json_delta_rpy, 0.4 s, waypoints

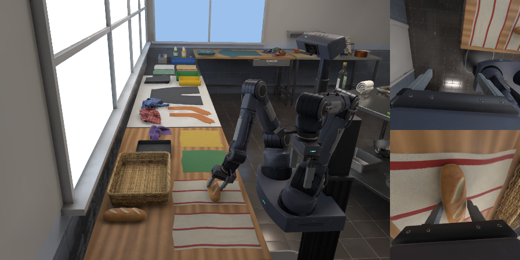R 396 -51 31, 38 -24 -89, 92 4 38, 58. L 209 442 393, 0 0 -100, 0 -100 0, 110. Base. Camera 613 1289 905, -8 -92 -39, -100 7 2

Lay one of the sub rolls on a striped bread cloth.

{"right": {"position": {"x": -1.1, "y": -0.3, "z": 1.7}, "rotation": {"roll": -0.1, "pitch": 0.1, "yaw": -0.5}, "grip": 0.67}, "left": {"position": {"x": 0.1, "y": 0.0, "z": 0.0}, "rotation": {"roll": 0.1, "pitch": -0.1, "yaw": 0.0}}}
